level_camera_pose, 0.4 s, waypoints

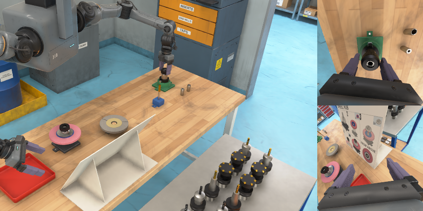R -375 910 955, 73 62 29, 23 17 -96, 94. L 116 1002 1938, 1 100 1, 63 0 -78, 60. Base. Camera 1118, 4 55 84, 100 -8 0
R406728489573562529523517404094 L529751734501600501563500422060 B500500500

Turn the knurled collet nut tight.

R406727489 L529751734501600501600499499060
